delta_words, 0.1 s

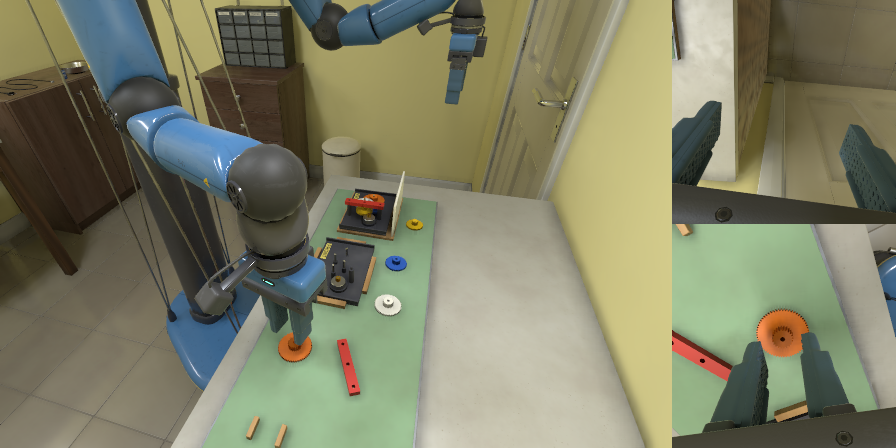R -67 398 300, 0 100 0, -86 0 51, 29. L 272 252 839, 0 100 0, 36 0 93, 94. Base. Camera 1312, -1 60 80, 100 2 0

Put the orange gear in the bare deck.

R down 8 L right 0 B500500500
